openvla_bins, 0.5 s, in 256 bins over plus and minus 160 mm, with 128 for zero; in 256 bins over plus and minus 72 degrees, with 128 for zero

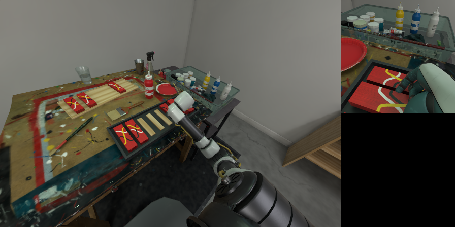R 49 -50 729, -43 31 85, 75 -40 53, 26, tips 15 19 124, 16 73 125, 6 45 62, -10 43 56, -22 42 51. Base. Head -39 37. Camera 510, 10 -72 -69

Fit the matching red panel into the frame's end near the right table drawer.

127 135 135 128 128 128 28 129 128 128 128 128 128 128 128 128 128 128 128 128 128 128 128 128 128 128 128
